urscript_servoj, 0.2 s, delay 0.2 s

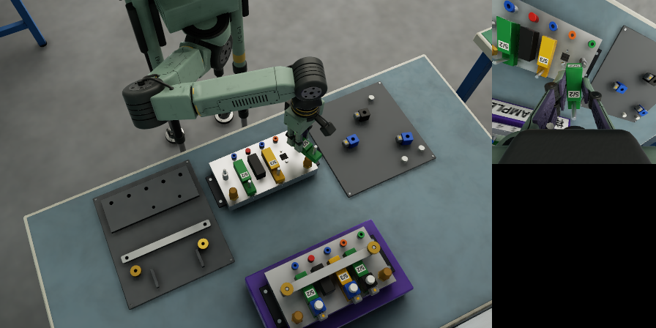R joints 50 115 -67 112 -58 100 49, 607 95 137, 1 0 -100, -37 93 0, 25. Torso joints 574. Base. Camera 1079 -246 1149, -41 17 -90, 41 91 -2
servoj([0.8717, 2.0036, -1.1631, 1.9527, -1.0200, 1.7443, 0.8474])
rq_move(201)
set_torso([0.574])
set_base([0.000, 0.000, 0.0000])

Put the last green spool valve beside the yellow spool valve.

servoj([1.0046, 1.9808, -1.2096, 2.0957, -1.0389, 1.6509, 1.1849])
rq_move(255)
set_torso([0.573])
set_base([0.000, 0.000, 0.0002])
